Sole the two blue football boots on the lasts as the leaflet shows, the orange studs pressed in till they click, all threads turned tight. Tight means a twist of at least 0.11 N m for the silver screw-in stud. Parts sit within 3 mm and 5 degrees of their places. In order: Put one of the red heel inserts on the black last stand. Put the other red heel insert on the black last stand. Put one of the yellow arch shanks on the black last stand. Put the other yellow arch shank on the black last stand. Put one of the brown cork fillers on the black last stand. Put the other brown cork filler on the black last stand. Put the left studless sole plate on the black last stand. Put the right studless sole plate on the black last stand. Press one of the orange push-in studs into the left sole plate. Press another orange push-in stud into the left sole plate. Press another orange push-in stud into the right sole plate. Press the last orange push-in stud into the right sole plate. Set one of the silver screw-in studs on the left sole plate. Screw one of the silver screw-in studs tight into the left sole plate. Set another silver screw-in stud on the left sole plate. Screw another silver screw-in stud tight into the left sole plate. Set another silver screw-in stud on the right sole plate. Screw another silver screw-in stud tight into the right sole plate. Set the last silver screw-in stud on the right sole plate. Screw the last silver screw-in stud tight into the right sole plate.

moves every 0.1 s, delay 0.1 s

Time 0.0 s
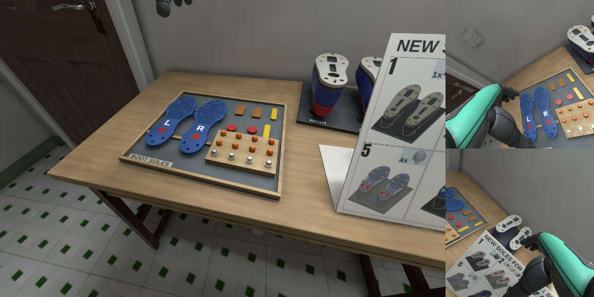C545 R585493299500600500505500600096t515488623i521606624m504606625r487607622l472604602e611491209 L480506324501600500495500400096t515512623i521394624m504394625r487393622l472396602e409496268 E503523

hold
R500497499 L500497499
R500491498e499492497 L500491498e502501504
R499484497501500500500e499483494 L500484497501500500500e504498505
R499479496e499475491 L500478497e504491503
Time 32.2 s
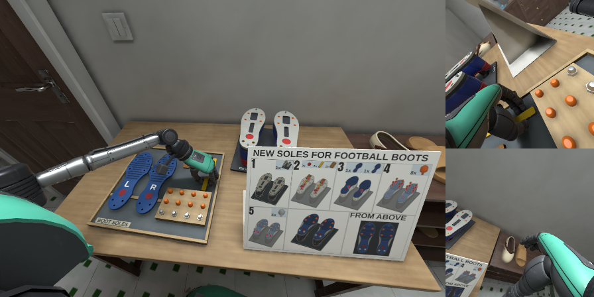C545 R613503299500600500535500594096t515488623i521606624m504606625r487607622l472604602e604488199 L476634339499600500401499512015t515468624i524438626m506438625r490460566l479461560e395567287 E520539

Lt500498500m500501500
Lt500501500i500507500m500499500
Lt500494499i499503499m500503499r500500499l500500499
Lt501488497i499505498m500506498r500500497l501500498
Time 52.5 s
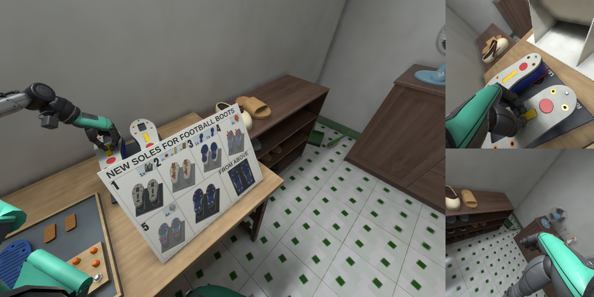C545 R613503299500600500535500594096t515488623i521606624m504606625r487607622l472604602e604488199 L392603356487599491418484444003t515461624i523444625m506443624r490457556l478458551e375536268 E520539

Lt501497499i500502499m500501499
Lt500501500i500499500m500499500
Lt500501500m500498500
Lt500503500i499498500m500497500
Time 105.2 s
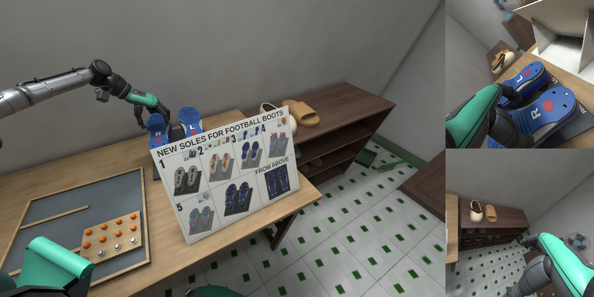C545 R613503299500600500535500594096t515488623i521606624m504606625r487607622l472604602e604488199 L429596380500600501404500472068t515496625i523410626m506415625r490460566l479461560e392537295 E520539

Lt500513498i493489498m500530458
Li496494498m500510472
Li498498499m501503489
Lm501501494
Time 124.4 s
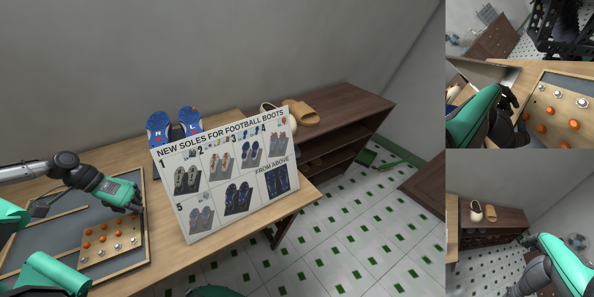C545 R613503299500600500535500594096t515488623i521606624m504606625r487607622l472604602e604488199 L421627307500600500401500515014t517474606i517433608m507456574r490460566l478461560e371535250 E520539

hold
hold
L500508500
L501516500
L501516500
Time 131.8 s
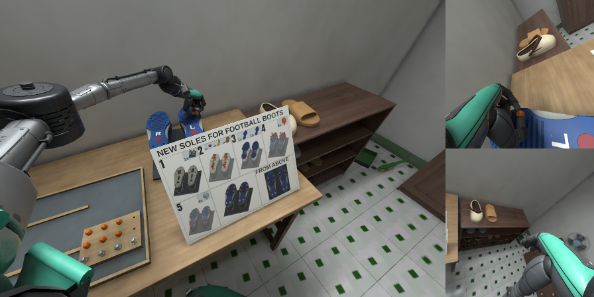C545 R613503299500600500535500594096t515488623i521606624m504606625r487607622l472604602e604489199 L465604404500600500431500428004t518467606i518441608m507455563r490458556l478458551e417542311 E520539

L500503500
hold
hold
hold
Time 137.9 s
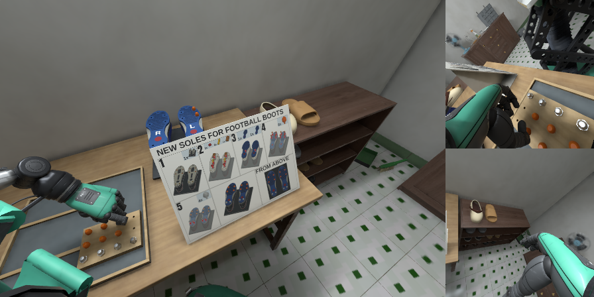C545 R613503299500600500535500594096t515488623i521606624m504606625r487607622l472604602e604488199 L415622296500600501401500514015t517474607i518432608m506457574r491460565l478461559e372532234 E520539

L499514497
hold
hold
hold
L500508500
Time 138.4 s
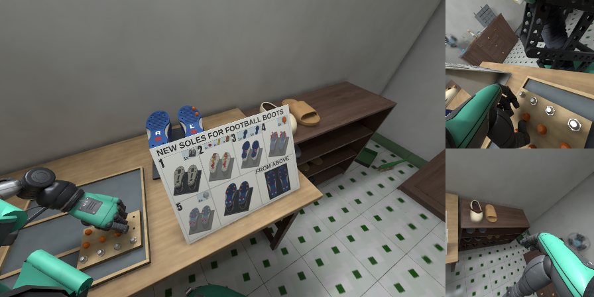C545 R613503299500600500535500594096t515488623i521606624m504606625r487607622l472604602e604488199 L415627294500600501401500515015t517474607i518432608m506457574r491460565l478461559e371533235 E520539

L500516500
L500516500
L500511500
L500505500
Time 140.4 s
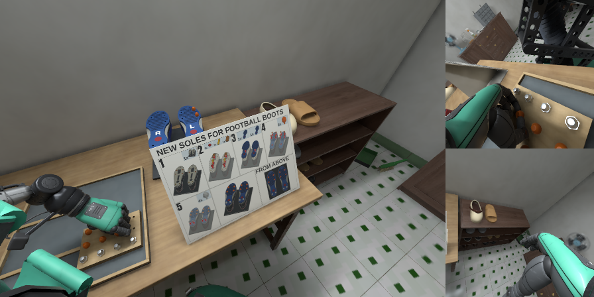C545 R613503299500600500535500594096t515488623i521606624m504606625r487607622l472604602e604488199 L415634294500600501401500515004t518467606i518441608m506457571r491460563l479461557e371534239 E520539

L500490500t500497499i501506497m500500497r499500497l500500498
L499488500t500498499i501504498m500500497r499500497l500500498
L500484501r499499498
L501479501m500499499l500499499
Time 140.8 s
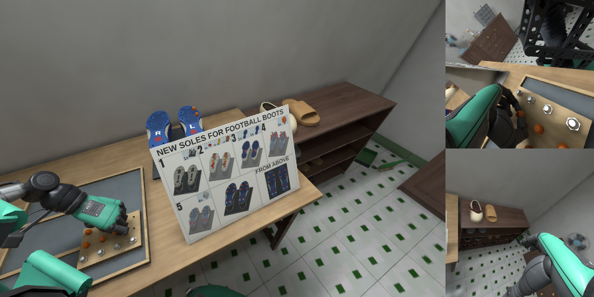C545 R613503299500600500535500594096t515488623i521606624m504606625r487607622l472604602e604488199 L415630294500600501401500515004t518467607i518441609m506457567r490460560l479460554e371533237 E520539

L502477506500498500500r500498500
L503479513499495500500
L506479525499491500500i501505497
L510477536500487500500
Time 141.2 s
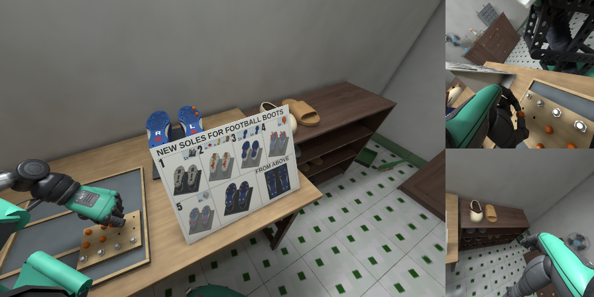C545 R613503299500600500535500594096t515488623i521606624m504606625r487607622l472604602e604488199 L416621297500600501401500511004t518467607i518441609m506456566r490458559l478459553e372531234 E520539

L512474543500484500500m500500499r500500499e498506515
L513473545500483500500l500500499
L512472545501484500500t500497499
L512473545501484500500t500496498i501506496m500500498r500499499l500499499
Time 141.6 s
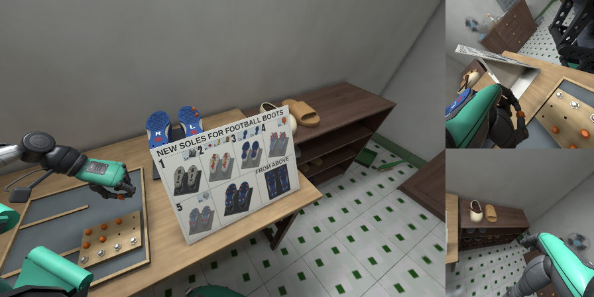C545 R613503299500600500535500594096t515488623i521606624m504606625r487607622l472604602e604488199 L421610314500600500401500489004t518467607i519441609m506456566r490458558l478459553e371534241 E520539

L512474546500484500500i501507496r500499498l500499499
L513478547500484500500t500495498
L513483547501484500500t500495497m500499499l500500499
L513488544501483500500
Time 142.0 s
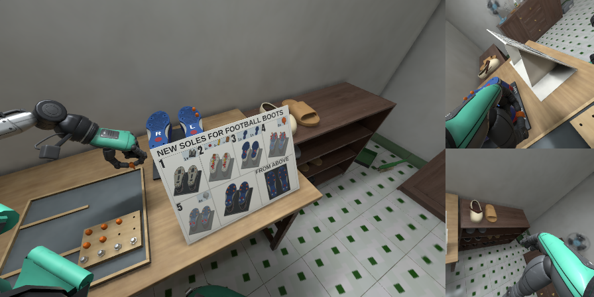C545 R613503299500600500535500594096t515488623i521606624m504606625r487607622l472604602e604488199 L426599334500600499406500466004t518467607i518441608m506456564r490457557l478458552e372534253 E520539

L512492543501482500500
L512496545501482500500
L513500547501482500500
L513501549501482500500
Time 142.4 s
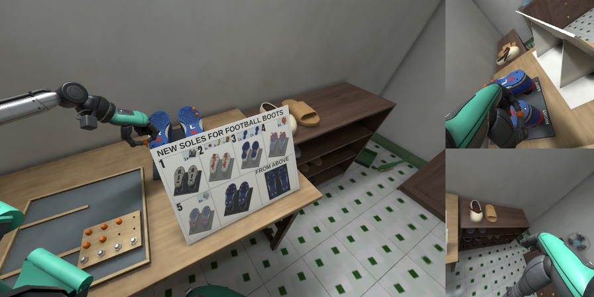C545 R613503299500600500535500594096t515488623i521606624m504606625r487607622l472604602e604489199 L431595353501600500418500443004t518467606i518441608m506455563r490457556l478459551e375535267 E520539

L513500549501482501500
L513500549501482501500
L513501548501482501500e523503535
L512501548501482501500e526500535
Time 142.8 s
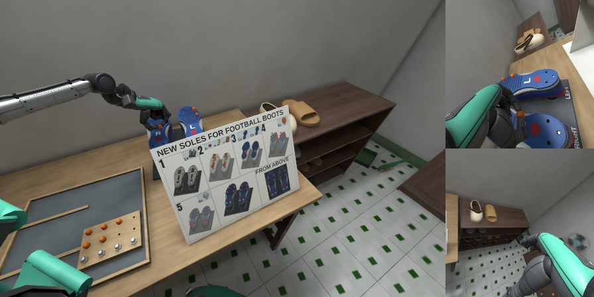C545 R613503299500600500535500594096t515488623i521606624m504606625r487607622l472604602e604488199 L437595374501600499435500424004t518467606i518441608m506455563r490457556l478459551e383538283 E520539

L512500549501482501500e530500535
L512501549501482501500e534503534
L512502546501483501500
L510505540501484501500
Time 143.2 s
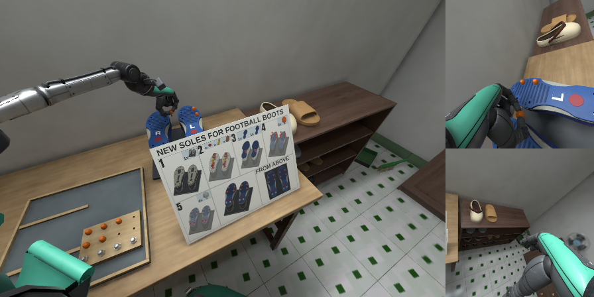C545 R613503299500600500535500594096t515488623i521606624m504606625r487607622l472604602e604488199 L443594395502600499458500409004t518467606i518441608m506455563r490457556l478459551e396538298 E520539

L507509531501488501500
L504514522501492501500
L502513512
L500507505
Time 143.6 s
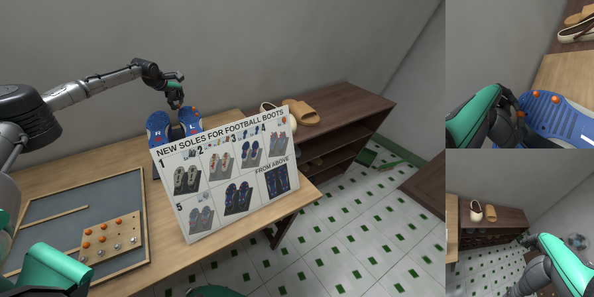C545 R613503299500600500535500594096t515488623i521606624m504606625r487607622l472604602e604488199 L447598409502600499475500403004t518467606i518441608m506455563r490457556l478459551e409541307 E520539

L499502501501500501500t500496498
Lt500498499i501505497
Lt500499499m500501501r500500501l501500501
Lm500501502r500500502l501501502
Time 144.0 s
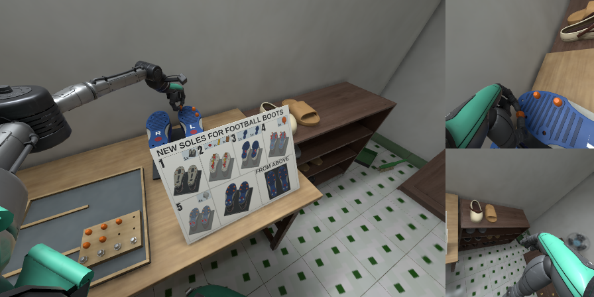C545 R613503299500600500535500594096t515488623i521606624m504606625r487607622l472604602e604488199 L447600411501600500476500403004t518467607i518441608m506455563r490457556l478459551e411542308 E520539

Lm500501503r500501502
L499502500r500501502
L499505500
L500506500
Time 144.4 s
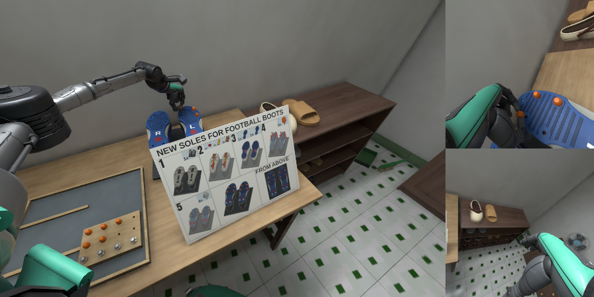C545 R613503299500600500535500594096t515488623i521606624m504606625r487607622l472604602e604488199 L447600411501600500476500403004t518468607i518441608m506456566r490458558l479459553e411542308 E520539

L500505500
hold
Lt500498499
Lr500499499
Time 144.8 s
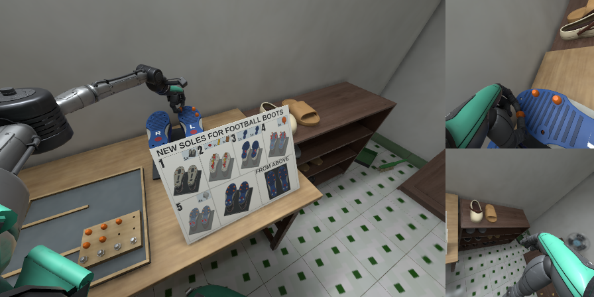C545 R613503299500600500535500594096t515488623i521606624m504606625r487607622l472604602e604488199 L447602411501600500476500403004t518468607i518441608m506456566r490459559l479460553e411543308 E520539

Lm500500499
L500500500i501506497
L500502500l500499499
L500503500
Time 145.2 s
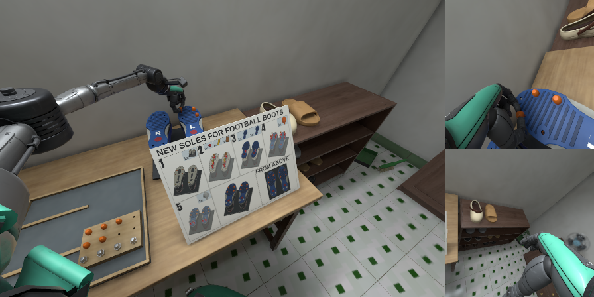C545 R613503299500600500535500594096t515488623i521606624m504606625r487607622l472604602e604488199 L447603411501600500476500403004t518468607i518441608m506456565r490458558l479460553e412543308 E520539

L500504500r499500499
L500504500
hold
hold
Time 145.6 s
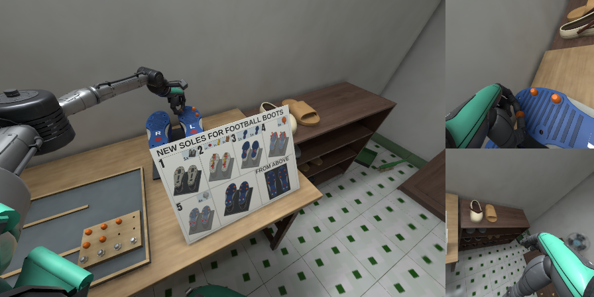C545 R613503299500600500535500594096t515488623i521606624m504606625r487607622l472604602e604488199 L447604411501600500476500403004t518468607i518441608m506456565r490458557l478459552e412543308 E520539

hold
L500501500t500496498i501507495
L500503500t500492496i502511493
L500505500t501487494i503514491
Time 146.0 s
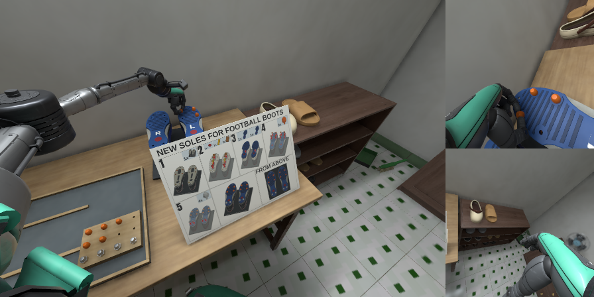C545 R613503299500600500535500594096t515488623i521606624m504606625r487607622l472604602e604488199 L447605411501600500476500403004t518468607i518441608m506456565r490458557l478459552e412543309 E520539

L500506500m500499499r500499499l500500499
L500509499t501485492i503516489m500499498
L499511499t502483491i504518487
L499513500t503481490i504520486r500500499
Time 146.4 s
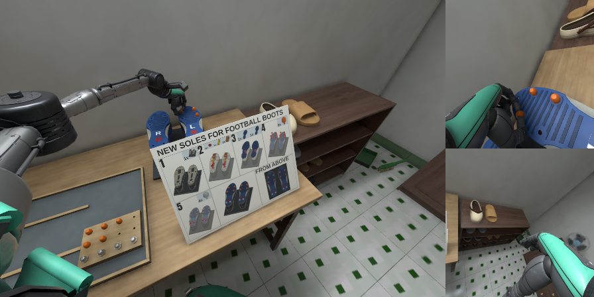C545 R613503299500600500535500594096t515488623i521606624m504606625r487607622l472604602e604488199 L447605411501600501476501403004t517467606i520441608m506455564r490457557l478459551e412544309 E520539

L499513500i503521485
L499513500t504480488i504520487
Lt504481489i504519488
L499509500t503483491i503518489
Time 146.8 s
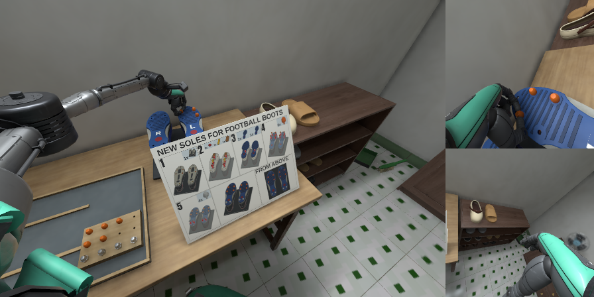C545 R613503299500600500535500594096t515488623i521606624m504606625r487607622l472604602e604489200 L447606412502600501476502403004t516467606i519441608m506455563r490457556l478459551e412545310 E520539

L499504500t503484492i503517490
L499501500t503485493i503516491
L499498500t502486493i502515491
L499497500t502487493i502514492
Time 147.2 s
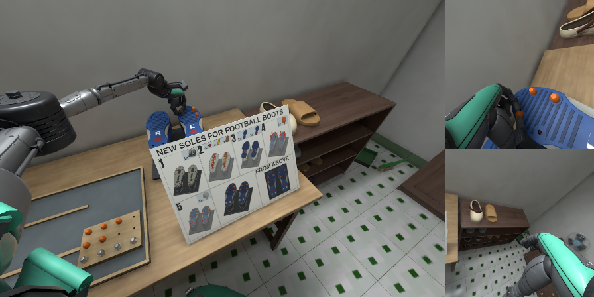C545 R613503299500600500535500594096t515488623i521606624m504606625r487607622l472604602e604488199 L447605411501600500476500403004t516467606i518441608m506455563r490457556l478459551e412544308 E520539

L500496500t502490494i502512493m500500499
L501496500i499511493
Lt501491495i497510494
Li499509494
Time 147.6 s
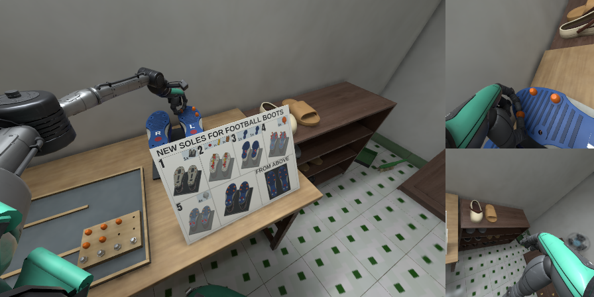C545 R613503299500600500535500594096t515488623i521606624m504606625r487607622l472604602e604488199 L447605411501600500476500403004t516467607i520442609m506455562r490457556l478459551e412544308 E520539

Lt502492495i500508495
Lt502494497i501506497
Lt500498499i501502499
Lt499500500i501499500
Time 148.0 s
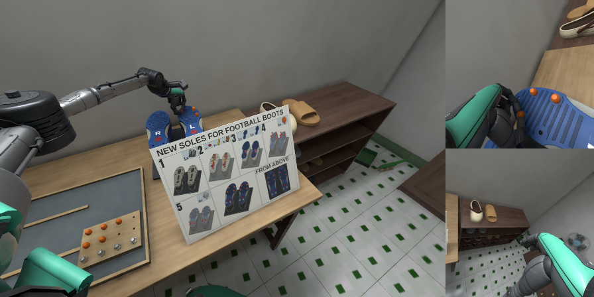C545 R613503299500600500535500594096t515488623i521606624m504606625r487607622l472604602e604488199 L447605411501600500476500403004t517467607i519442609m506455562r490457556l478459551e412544308 E520539

Lt499501500i500498500
Lt499503500i500497500
Li500497500
Lt500506500i499492500m500501504r500501502l500500501
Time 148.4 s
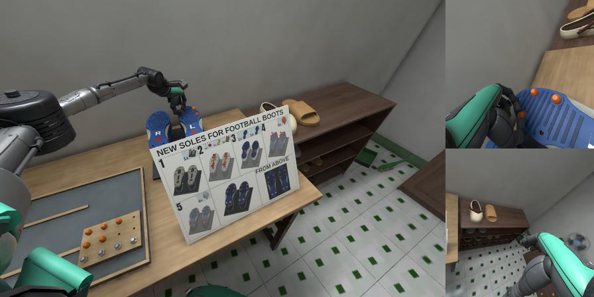C545 R613503299500600500535500594096t515488623i521606624m504606625r487607622l472604602e604488199 L447604411501600500476501403007t516469607i519440609m506455562r490457556l478459551e412544309 E520539

Lt501505500m500502507r500502506l501502505
Lt501503499i498495499m500501508r500501505l500501504
Lm500501507
L500499499m500500505r500502503l501501503
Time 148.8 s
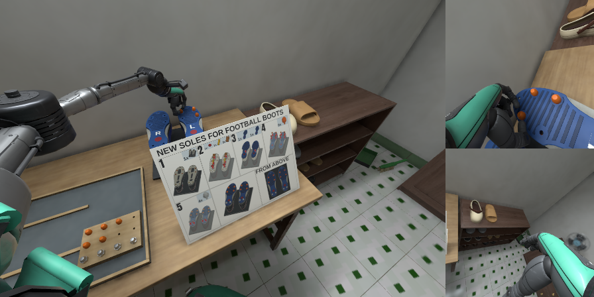C545 R613503299500600500535500594096t515488623i521606624m504606625r487607622l472604602e604488199 L447604411501600500476500403015t517474607i518433608m506457570r490459561l478460555e412544308 E520539

L500491498r500502504l501501504
L499484496500501500500l501501503e494490498
L496484487500505500500r500500502
L492489476500510500500m500500501r500499501l500500501
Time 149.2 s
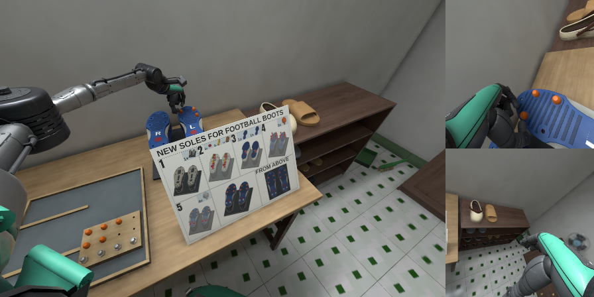C545 R613503299500600500535500594096t515488623i521606624m504606625r487607622l472604602e604489199 L447600410501600500474500403015t517474606i517432608m506457573r490461565l479461559e411542308 E520539

L488495465500514500500
L486498458499516500500
L485499455499518500500
L485500454499518500500
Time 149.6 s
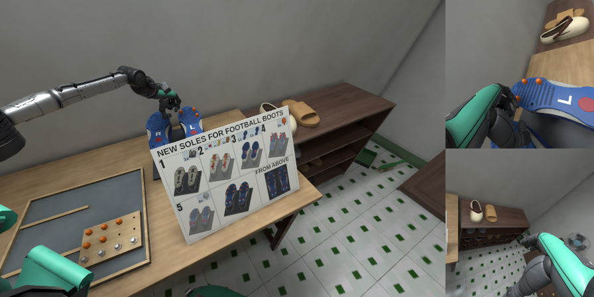C545 R613503299500600500535500594096t515488623i521606624m504606625r487607622l472604602e604489199 L442599394500600501455500411015t517474606i517432608m506457574r490460566l478461560e397540299 E520539

L485500454499518499500
L485500454499518499500
L485500455499518499500
L485500454499518500500
